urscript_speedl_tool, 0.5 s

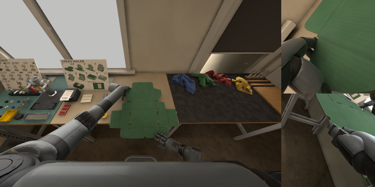R 187 789 118, -11 99 11, -76 -15 63, 28, tips 58 103 73, 33 143 97, 6 153 101, -22 143 99. L -143 737 560, 0 100 0, -44 0 -90, 83, tips 17 17 120, 27 -81 105, 6 -85 111, -16 -79 105. Base. Head 0 52. Camera 1548, 0 79 62, 100 0 0

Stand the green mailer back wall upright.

speedl(in_tool([0.000, 0.000, 0.000, 0.00, 0.00, 0.00]), a=5) # right
rq_move(179) # right
set_thumb([0.000, 0.000, 0.000]) # right
set_index([0.000, 0.000, 0.000]) # right
set_middle([0.000, -0.001, 0.002]) # right
set_ring([0.000, 0.003, -0.005]) # right
speedl(in_tool([0.022, 0.026, -0.041, 0.00, 0.00, 0.00]), a=5) # left
rq_move(34) # left
set_thumb([0.000, 0.001, 0.001]) # left
set_index([0.000, 0.000, 0.000]) # left
set_middle([0.000, 0.000, 0.000]) # left
set_ring([0.000, 0.000, 0.000]) # left
set_base([0.000, 0.000, 0.000])
set_head([0.00, 0.00])
